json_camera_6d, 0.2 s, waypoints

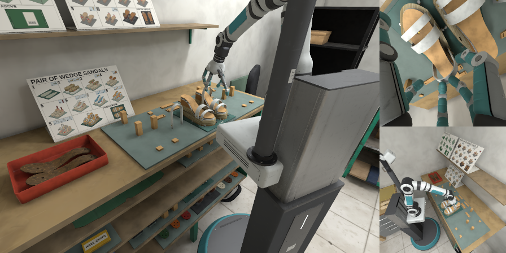R 118 -233 1120, -21 73 65, -66 -59 46, 92, tips 0 -119 127, 49 -15 146, 12 17 147, -13 18 148, -49 -16 146. Base. Camera 543, 2 -86 -51
{"arm": {"position": [0.118, -0.233, 1.120], "rotation": [-0.721, 0.337, -0.606, -0.662, -0.593, 0.458], "gripper": 0.092, "thumb": [0.000, -0.119, 0.127], "index": [0.049, -0.015, 0.146], "middle": [0.012, 0.017, 0.147], "ring": [-0.013, 0.018, 0.148], "little": [-0.049, -0.016, 0.146]}, "base": [0.000, 0.000, 0.000]}

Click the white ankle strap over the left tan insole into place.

{"arm": {"position": [0.118, -0.238, 1.117], "rotation": [-0.721, 0.338, -0.605, -0.663, -0.590, 0.461], "gripper": 0.093, "thumb": [0.000, -0.119, 0.127], "index": [0.049, -0.015, 0.146], "middle": [0.013, 0.018, 0.146], "ring": [-0.014, 0.018, 0.146], "little": [-0.049, -0.016, 0.147]}, "base": [0.000, 0.000, 0.000]}
